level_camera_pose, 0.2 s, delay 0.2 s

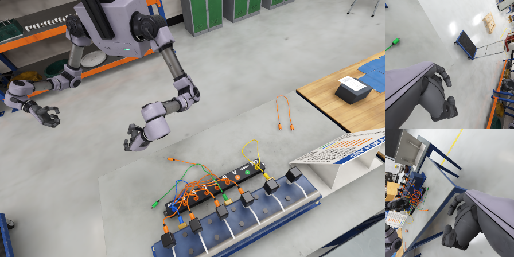R -764 620 622, 97 18 18, 0 71 -71, 12, tips 16 27 108, 23 65 109, 5 43 74, -11 40 66, -27 38 59. L -380 637 475, -70 24 67, 34 -72 61, 12, tips 15 -28 109, 23 -65 110, 5 -44 74, -11 -40 66, -27 -38 59. Base. Camera 893, -11 79 60, 99 13 0
R309655406597518518500571429012t500500500i500500500m500500500r500500500l500500500 L405659369430524567534428561012t500500500i500500500m500500500r500500500l500500500 B500500500

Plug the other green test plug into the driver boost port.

R309655406597517518501571429012t500499500r500500501 L410678349417548530484430569012i500501500m500499499
